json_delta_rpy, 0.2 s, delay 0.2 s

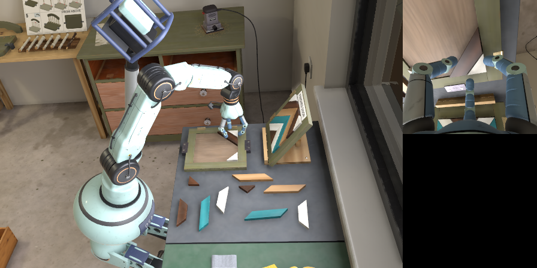R 322 352 46, -3 -8 -100, 50 86 -8, 53, tips 0 -34 147, 31 18 147, -29 17 147. Base. Camera 767 -947 1226, -31 69 -65, 94 32 -11

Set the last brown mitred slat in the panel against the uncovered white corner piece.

{"arm": {"position": {"x": -3.9, "y": -25.6, "z": 6.3}, "rotation": {"roll": 0.3, "pitch": 0.0, "yaw": -2.7}, "grip": 0.37}}
